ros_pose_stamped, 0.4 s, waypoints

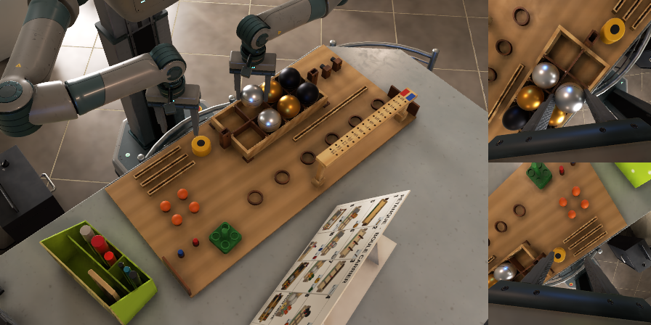R 480 -212 1072, 0 0 -100, -72 -69 0, 76. L 477 55 998, 0 0 -100, -71 -70 0, 72. Base. Camera 1197 -598 2181, -40 34 -85, 65 76 0
right_pose: {position: {x: 0.4798, y: -0.2120, z: 1.0723}, orientation: {x: -0.920, y: 0.391, z: -0.001, w: 0.002}}
right_gripper: {position: 0.0762}
left_pose: {position: {x: 0.4770, y: 0.0545, z: 0.9982}, orientation: {x: 0.922, y: -0.387, z: 0.002, w: 0.001}}
left_gripper: {position: 0.0722}
base: {forward: 0.0000, left: 0.0000, turn_left: 0.000}

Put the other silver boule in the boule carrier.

right_pose: {position: {x: 0.4795, y: -0.2120, z: 1.0724}, orientation: {x: -0.920, y: 0.391, z: -0.001, w: 0.002}}
left_pose: {position: {x: 0.4773, y: 0.0552, z: 0.9703}, orientation: {x: 0.922, y: -0.387, z: 0.002, w: 0.001}}
left_gripper: {position: 0.0622}
